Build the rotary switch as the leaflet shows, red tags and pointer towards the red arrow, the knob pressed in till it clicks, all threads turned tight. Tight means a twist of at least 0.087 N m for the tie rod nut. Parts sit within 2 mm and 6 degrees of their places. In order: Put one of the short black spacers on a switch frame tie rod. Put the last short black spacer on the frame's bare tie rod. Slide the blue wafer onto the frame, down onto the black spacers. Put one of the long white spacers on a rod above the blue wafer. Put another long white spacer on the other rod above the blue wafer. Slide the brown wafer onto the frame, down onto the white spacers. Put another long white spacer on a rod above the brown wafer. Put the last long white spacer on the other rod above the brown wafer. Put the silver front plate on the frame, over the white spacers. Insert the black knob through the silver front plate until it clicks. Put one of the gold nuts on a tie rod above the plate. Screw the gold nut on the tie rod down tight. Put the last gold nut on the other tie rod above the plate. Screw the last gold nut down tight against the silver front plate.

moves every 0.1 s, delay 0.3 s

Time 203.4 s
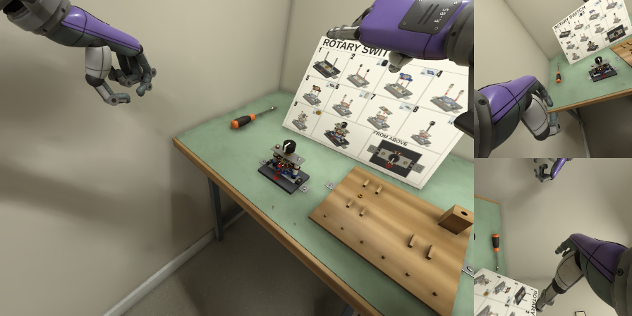C542 R552527343518552583416464541072t515488623i515605624m506544575r490540567e610537243 L455541333500600500452500412006t518469607i518437608m506457574r490460566e384526280 E525542

R517541472467519516500
R515532475473518513500
R512524479479515509500
R510519483483512507500
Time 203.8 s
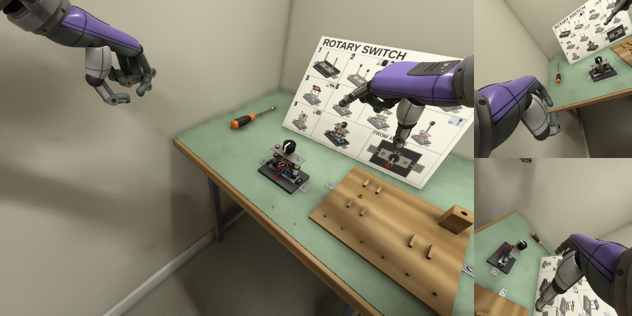C542 R560549332512590542440473575072t515488623i515605624m506544575r490540567e612538239 L455541333500600500452500412006t518469607i518437608m506457574r490460566e384526280 E525542

R507513487487509505500
R505508492492506503500
R502504496496503501500
hold
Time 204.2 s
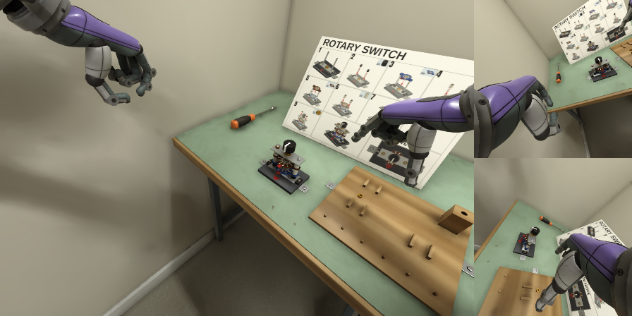C542 R565562320502600506463495593072t515488623i515605624m506544575r490540567e613538237 L455541333500600500452500412006t518469607i518437608m506457574r490460566e384526280 E525542

R500500500
hold
hold
hold
hold
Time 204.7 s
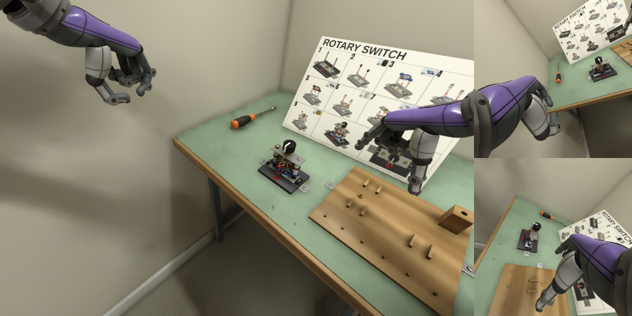C542 R566563318500600500467500594072t515488623i515605624m506544575r490540567e613538236 L455541333500600500452500412006t518469607i518437608m506457574r490460566e384526280 E525542

R500492500t500502501i500492502
R500486500t500507502i500487502
R502488503500499500500t500512501i500484497
R505498506500498500500t500513501i500488494e500496501
R509518509500496500500t500510500i500489487
R512538512500495500500i501489485
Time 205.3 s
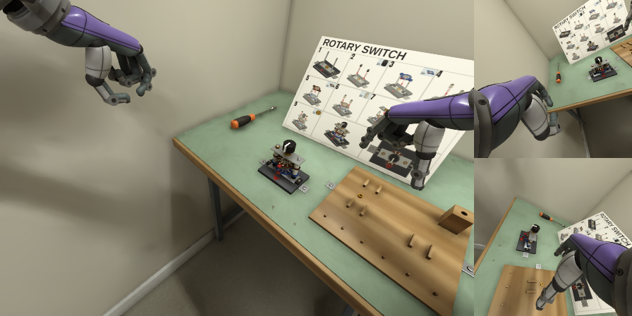C542 R566560318500600500467500594063t515491624i515595626m506544575r490540567e613537237 L455541333500600500452500412006t518469607i518437608m506457574r490460566e384526280 E525542

R515554515500494500500t500502497i501489489
R516559516500494500500t500505492i501490494
R514556514500495500500t500511484i501491499
R510548511501496500500t501511484i501492500e495518502
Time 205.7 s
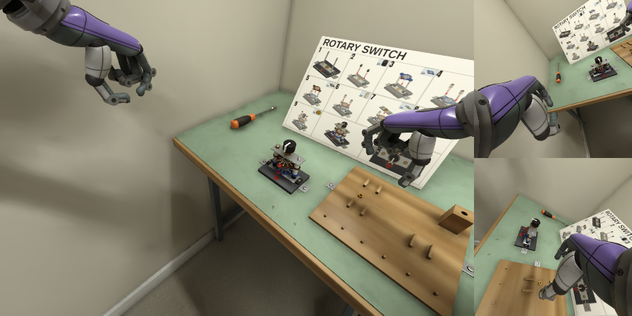C542 R570570323500600500461500592042t515504625i516578611m506544574r490540567e612540237 L455541333500600500452500412006t518469607i518437608m506457574r490460566e384526280 E525542

R505534506t501510488
R503521502t501509495i500495500
R501510500t501510499i500497500
Rt501511500
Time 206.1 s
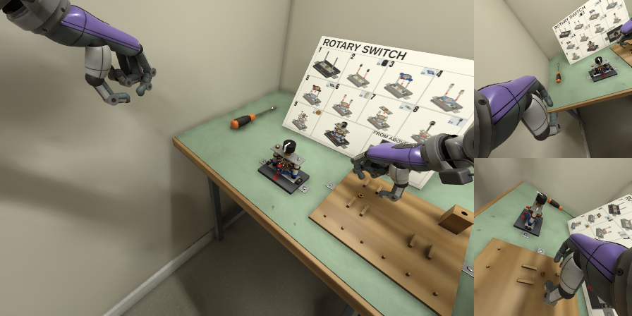C542 R575591328500600500455500589025t516515609i517568608m506544574r490540567e610550237 L455541333500600500452500412006t518469607i518437608m506457574r490460566e384526280 E525542

Rt500505498i501492496m500500499r500500498
Rt500498500i500499500m500499500r500500499
Rt500501500m500500501
R499500500m500500501r500500501
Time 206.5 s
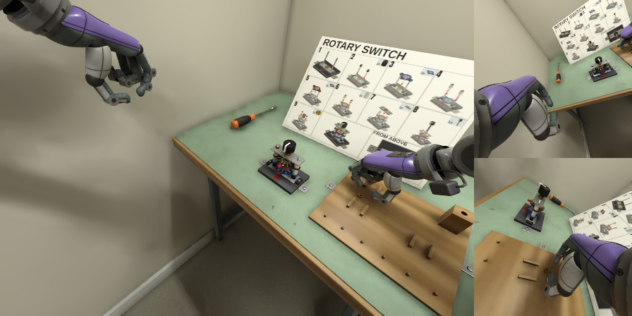C542 R575595328500600500455500589012t517527607i517565608m506544574r490540567e610552237 L455541333500600500452500412006t518469607i518437608m506457574r490460566e384526280 E525542

R497503500t501509497i502492496m500501499r500500499
R496506500t500501500i500501500m500500499r500500501
R497508499t501500500
R499508500t500498501m500500501r500500501
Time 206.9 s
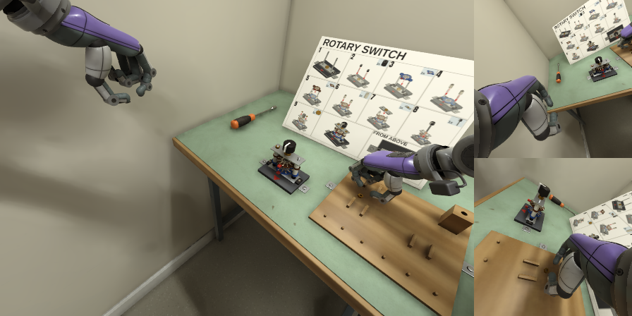C542 R575595328500600500455500589010t517528607i518563608m506543575r490540566e610552237 L455541333500600500452500412006t518469607i518437608m506457574r490460566e384526280 E525542

R500508500
R500508500
R500506500
R500505500
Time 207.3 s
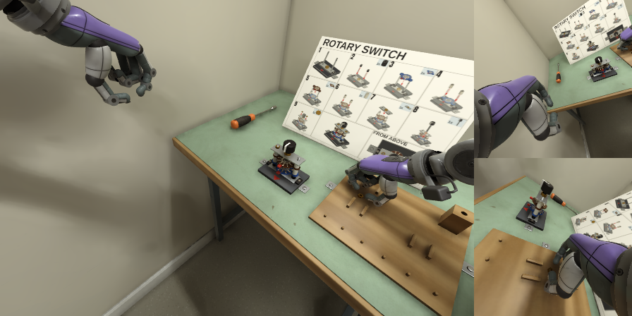C542 R574598328500600500455500589009t518530606i518564608m506543574r490540566e610553237 L455541333500600500452500412006t518469607i518437608m506457574r490460566e384526280 E525542

hold
hold
R500502500499499500500
hold
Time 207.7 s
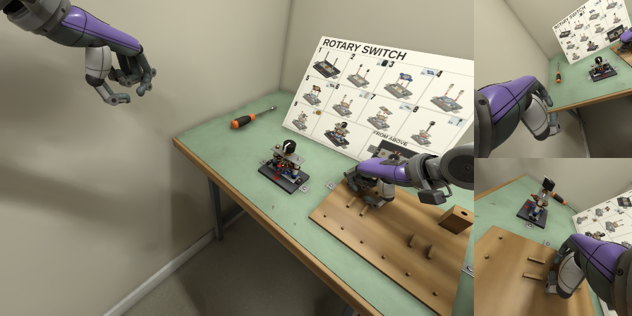C542 R574600328500600501455499589009t518530606i518564607m506544575r490540566e609554237 L455541333500600500452500412006t518469607i518437608m506457574r490460566e384526280 E525542

hold
R500500499
R500498499
Ri499501501
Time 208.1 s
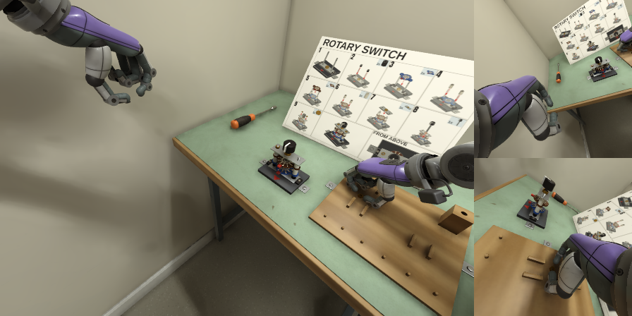C542 R574600329500600500454500589009t518530606i518564607m506544575r490540566e609554237 L455541333500600500452500412006t518469607i518437608m506457574r490460566e384526280 E525542

R500498500
R500499500i500499500
hold
Rt500502500i500497499
Rt500505501i501495500
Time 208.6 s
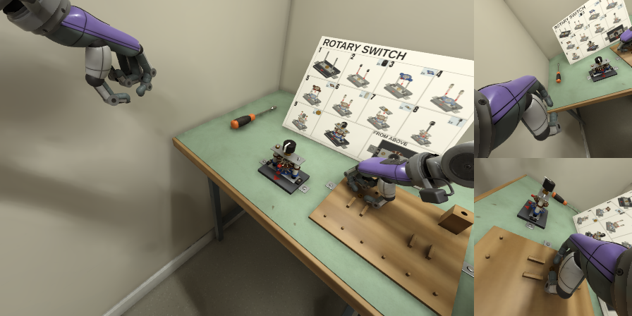C542 R574600328500600500454500589009t518530606i517565608m506544575r490540566e609554237 L455541333500600500452500412006t518469607i518437608m506457574r490460566e384526280 E525542

Rt500504500i501495500
Rt500503500i501495500
Rt500502500i500495500
Ri500495500
Rt500502500i500495500
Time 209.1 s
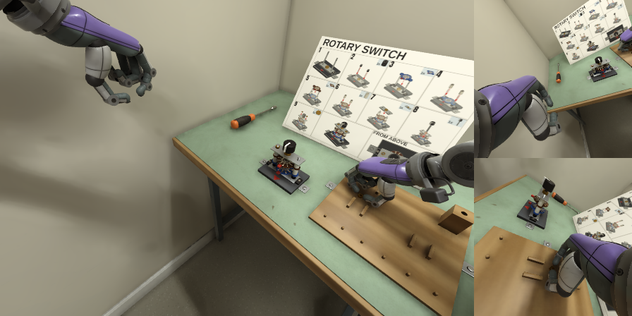C542 R574600328500600500454500589003t518533607i518560608m506544575r490540566e609554237 L455541333500600500452500412006t518469607i518437608m506457574r490460566e384526280 E525542

Rt500498500i500499500
Rt500501498i500498498m500500499r500500499
Rt501503497i501497497m500500497r500500497
R500500500t501504498i501496498
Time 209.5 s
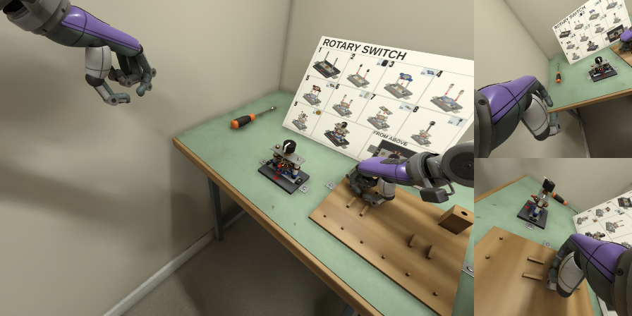C542 R574600328500600500454500589000t517535607i519556609m506544574r490540566e609554237 L455541333500600500452500412006t518469607i518437608m506457574r490460566e384526280 E525542

R500497500m500500497r500500497
R500493500m500500497r500500497
R499487501500501500500m500500497
R495482502500504500500m500500497r500500497
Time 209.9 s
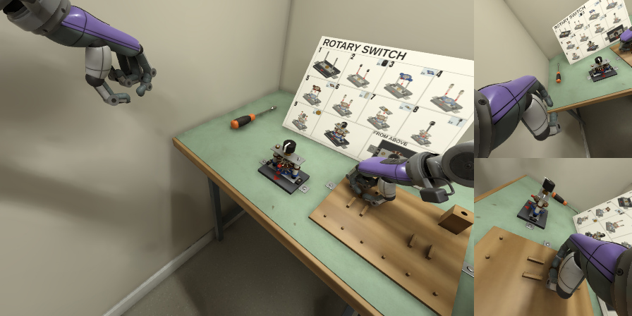C542 R574600328500600500454500589000t518535606i519555608m506544573r490540564e609554237 L455541333500600500452500412006t518469607i518437608m506457574r490460566e384526280 E525542

R482476507500514500500
R468472512500525500500m500500497r500501498
R457472516500534499500
R451475517500539499500e474489545
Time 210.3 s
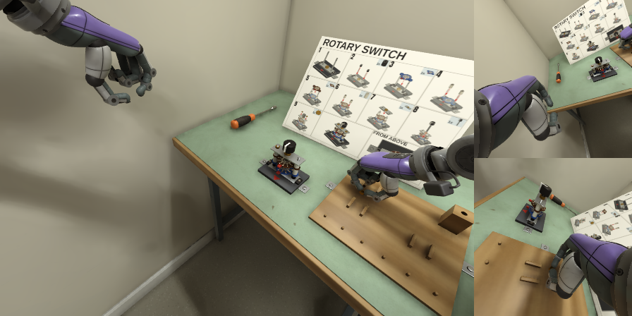C542 R574595329500600500456500590000t518535606i519555608m506544569r490540561e609552238 L455541333500600500452500412006t518469607i518437608m506457574r490460566e384526280 E525542

R449476518500541500500m500501498r500501498e463489552
R450477519501540500500e453487555
R456483516501535500500
R466492512500527500500
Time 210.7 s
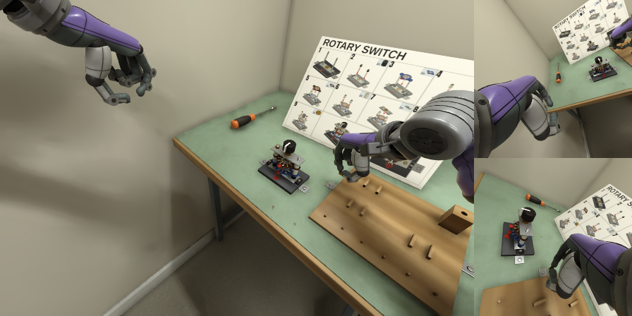C542 R558584334500600499498501600000t518535606i519555608m506544566r490541559e603548250 L455541333500600500452500412006t518469607i518437608m506457574r490460566e384526280 E525542

R480502507500517500500
R491509503500508500500
R498508500
R500504500
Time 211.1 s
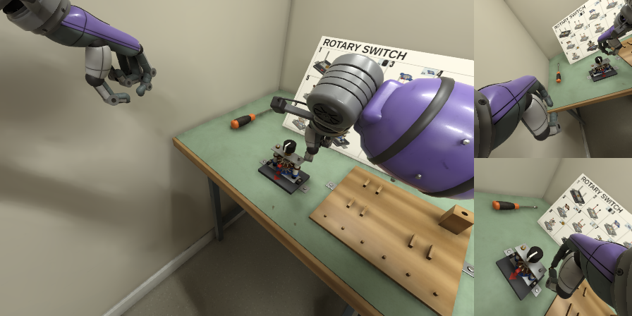C542 R541577340500600500542500591000t518535606i519555608m506545564r490542557e585544269 L455541333500600500452500412006t518469607i518437608m506457574r490460566e384526280 E525542

hold
hold
hold
hold
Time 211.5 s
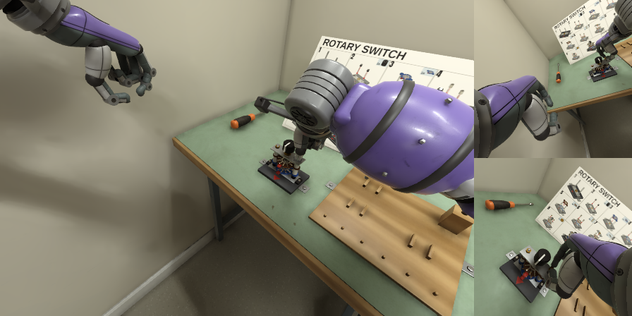C542 R537579341500600500552500585000t518535606i519555608m506545564r490542557e581545271 L455541333500600500452500412006t518469607i518437608m506457574r490460566e384526280 E525542

R500501500
R501502499
R501503499500501500500
R500504499
R500504500
R500504500
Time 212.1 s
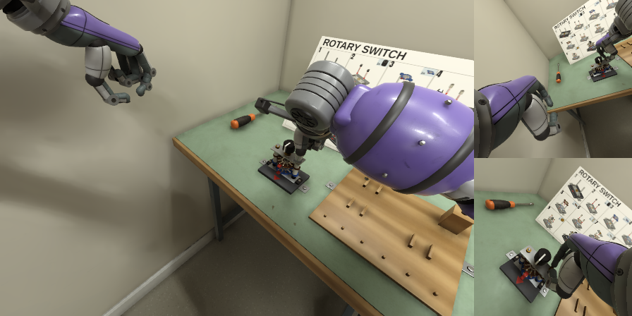C542 R537580341500600500552500585000t518535606i519555608m506545564r490542557e581546271 L455541333500600500452500412006t518469607i518437608m506457574r490460566e384526280 E525542

R500503500
R500500500
hold
hold
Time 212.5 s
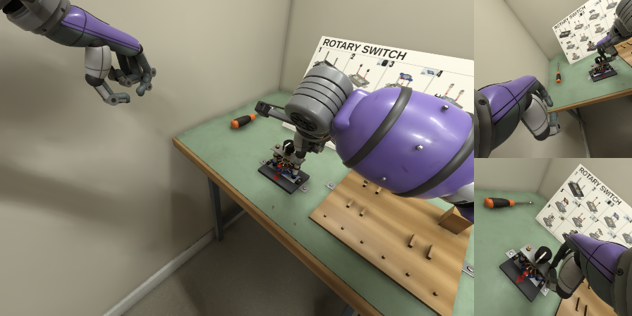C542 R538581341500600500553500585000t518534606i519555608m506545564r490542557e581547271 L455541333500600500452500412006t518469607i518437608m506457574r490460566e384526280 E525542

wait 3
Rt500503499
Rt500501500i500499500
Rt500499500i500501500
Rt500498500i500502500
Rt500497500i500503500
Rt500494501i499509500m500499504r500499503
Rt500497500m500500506r500499505
Rm500500506r500499506
R500500500500502499500m500500506r500499506
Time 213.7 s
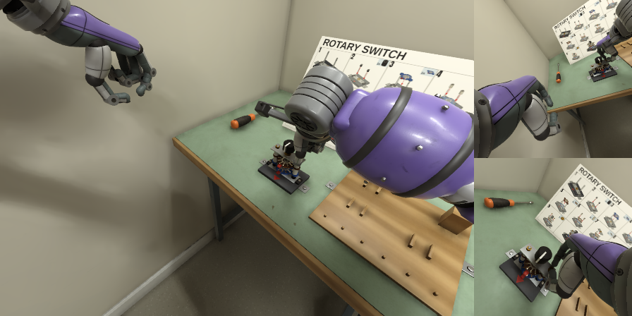C542 R538581341500600500553500585003t518532606i519557608m506545564r490542557e581547271 L455541333500600500452500412006t518469607i518437608m506457574r490460566e384526280 E525542

R501502498501509498500t500501500
R501504496503515498500e493497505
R500505495503517498500m500500501e493491506
R500503496503515498500e493489506
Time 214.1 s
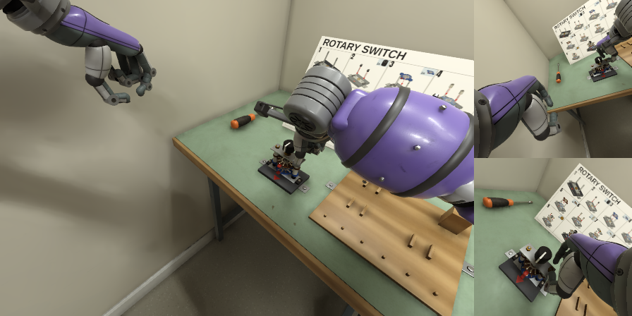C542 R538581341500600500554500584009t518530606i518564608m506544571r490540563e581547271 L455541333500600500452500412006t518469607i518437608m506457574r490460566e384526280 E525542

R501501497501510498500e495493504
hold
R500501500
hold
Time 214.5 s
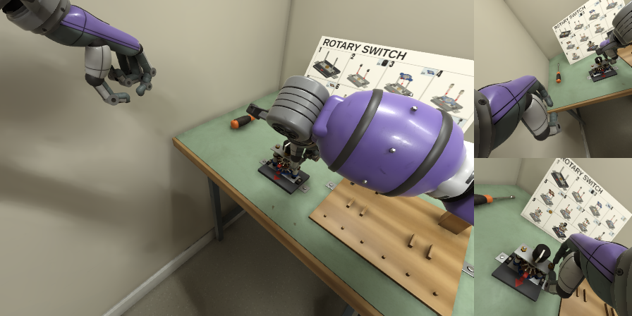C542 R538583339504600504572495569008t518530607i518564608m506544574r490540565e578544273 L455541333500600500452500412006t518469607i518437608m506457574r490460566e384526280 E525542

R500501501
R504501504
R506501507500499501500m500500501
R503501510
R497501511
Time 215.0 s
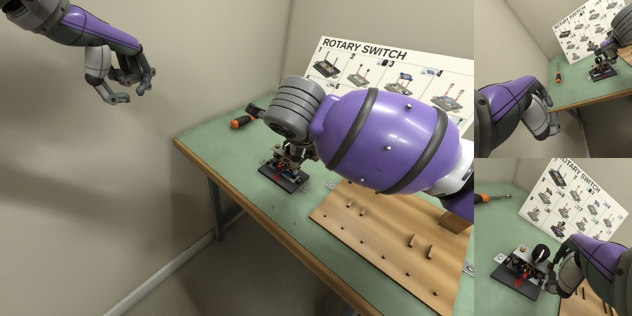C542 R538583339504600503573494568008t518531606i518564608m506544574r490540565e577543274 L455540333500600500452500412006t518469607i518437608m506457574r490460566e384526280 E525542

R494501511t501501500
R492501508
R488502500t504502499
R487502490e497495502
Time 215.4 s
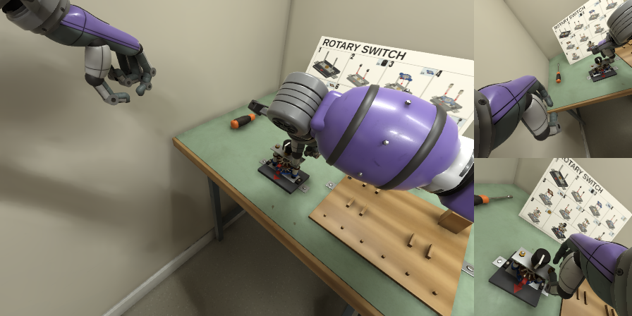C542 R539583342503600503572495569010t515529607i518564608m506544574r490540565e576543275 L455540333500600500452500412006t518469607i518437608m506457574r490460566e384526280 E525542

R492501485t502501500e503491500
R499501486500500500500t501500500i500497499e508492497
R506500490t499500500
R509501493t499499500
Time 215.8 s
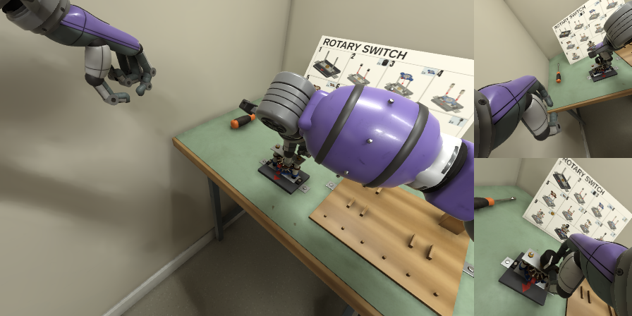C542 R534583342504600504572495569009t518531606i518566608m506544575r490540565e574543275 L455541333500600500452500412006t518469607i518437608m506457574r490460566e384526280 E525542

R512501502i500495499
R514500511i500496499
R508500515
R503500515i500501500
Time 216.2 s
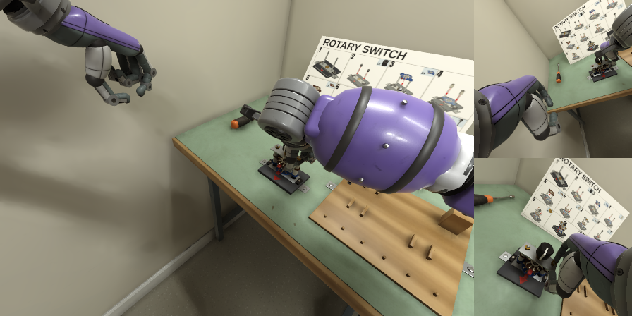C542 R536583338504600504573495569009t518531606i518565608m506544575r490540565e577541274 L455541333500600500452500412006t518469607i518437608m506457574r490460566e384526280 E525542

R499502515t502506497
R496502512t504508495
R492502503
R490502493t505510493
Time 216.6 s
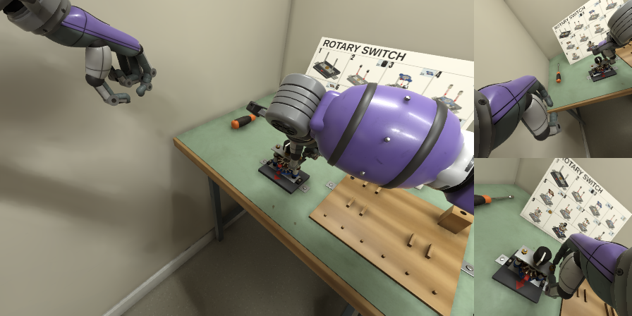C542 R538583341503600503572496569013t515525609i518562607m506544575r490540565e577541275 L455541333500600500452500412006t518469607i518437608m506457574r490460566e384526281 E525542

R494501488t503509494e504499498
R501500487t501502498
R506500490t499499501i500497499m500500498r500501499
R510500493i501493498m500500497r500500497
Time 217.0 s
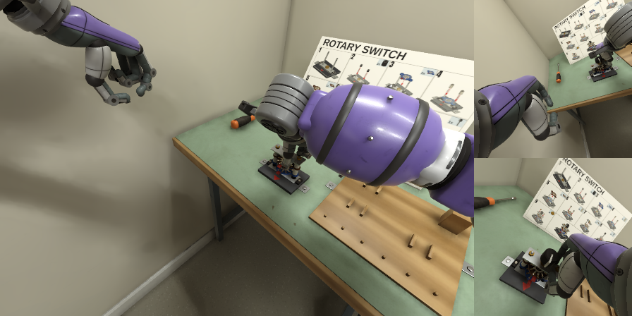C542 R534583341504600504572495569008t518530606i518563607m506544575r490540566e574541276 L455541333500600500452500412006t518469607i518437608m506457574r490460566e384526280 E525542

R512500502i501493498m500500497
R513500511t500501501i501495499m500500497r500500497
R507500515t499498502i499502501m500500502r500500503
R500500513
